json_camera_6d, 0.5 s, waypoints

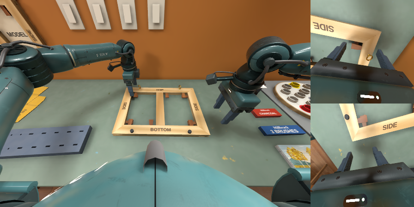R 242 35 380, 0 68 73, 3 -73 68, 60. L -123 -86 586, 1 68 73, 3 -73 68, 90. Base. Head 0 47. Camera 1218, 0 -68 -73
{"right": {"position": [0.242, 0.035, 0.380], "rotation": [-1.000, -0.021, 0.018, 0.027, -0.734, 0.678], "gripper": 0.060}, "left": {"position": [-0.123, -0.086, 0.586], "rotation": [-1.000, -0.018, 0.024, 0.030, -0.731, 0.682], "gripper": 0.090}, "base": [0.000, 0.000, 0.000], "head": [0.000, 0.822]}

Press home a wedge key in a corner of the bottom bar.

{"right": {"position": [0.298, 0.021, 0.363], "rotation": [-1.000, -0.017, 0.022, 0.027, -0.728, 0.685], "gripper": 0.060}, "left": {"position": [-0.217, -0.094, 0.494], "rotation": [-1.000, -0.017, 0.025, 0.030, -0.730, 0.682], "gripper": 0.060}, "base": [0.000, 0.000, 0.000], "head": [0.000, 0.821]}
